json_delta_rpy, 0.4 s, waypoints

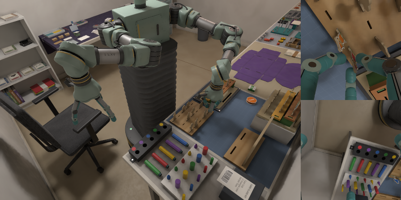R 429 -456 307, 0 0 -100, 0 100 0, 142, tips 0 -82 147, 71 41 147, -71 41 147. L 522 98 64, -5 -1 -100, -97 -22 5, 19, tips 0 17 147, 15 -9 146, -15 -9 146. Base. Camera 947 -486 781, -65 34 -68, 53 84 -9

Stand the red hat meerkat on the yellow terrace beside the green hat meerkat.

{"right": {"position": {"x": -0.5, "y": 0.4, "z": 0.6}, "rotation": {"roll": 0.0, "pitch": -0.1, "yaw": 0.0}, "index": {"index_x": -0.1, "index_y": 0.0, "index_z": 0.0}}, "left": {"position": {"x": -0.5, "y": 1.7, "z": 0.0}, "thumb": {"thumb_x": 0.0, "thumb_y": 0.1, "thumb_z": 0.0}, "index": {"index_x": -0.5, "index_y": 0.0, "index_z": 0.2}, "middle": {"middle_x": -0.1, "middle_y": -0.1, "middle_z": 0.0}}, "base": {"forward": 0.4, "left": -0.6, "turn_left": 0.0}}
